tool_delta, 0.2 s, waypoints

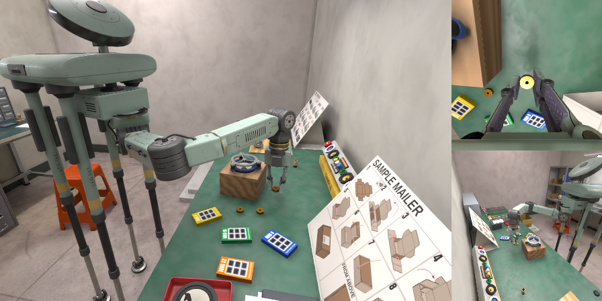R 170 447 713, 1 100 0, 96 -1 -29, 24. Base. Camera 533, -1 40 92, 100 2 0

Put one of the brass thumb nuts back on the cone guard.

R512488467500499450495
